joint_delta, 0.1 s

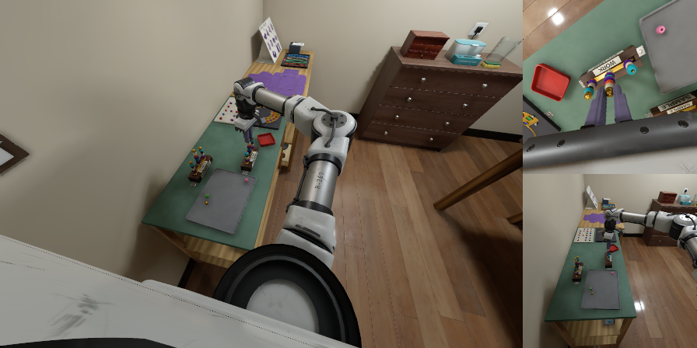R joints 15 98 -99 73 -80 84 164, 816 229 139, 0 0 -100, -96 27 0, 13. Torso joints 632. Base. Camera 243 19 656, 60 16 -79, 25 -97 0

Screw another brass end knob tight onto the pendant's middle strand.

R500501500500500500510515 B500500500
